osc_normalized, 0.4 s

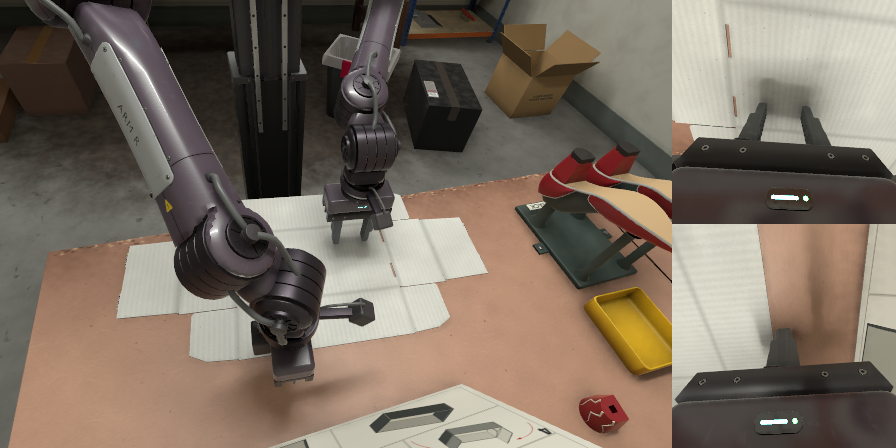R 509 -82 22, 0 0 -100, 100 -9 0, 0. L 312 78 22, 0 0 -100, -8 -100 0, 45. Base. Camera 685 -122 559, -58 26 -77, 29 95 11

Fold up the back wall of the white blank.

[-0.046, -0.007, -0.061, 0.000, 0.001, -0.005, 1.00, 0.001, 0.015, -0.092, -0.001, 0.005, -0.009, 0.18, 0.000, 0.000, 0.000]
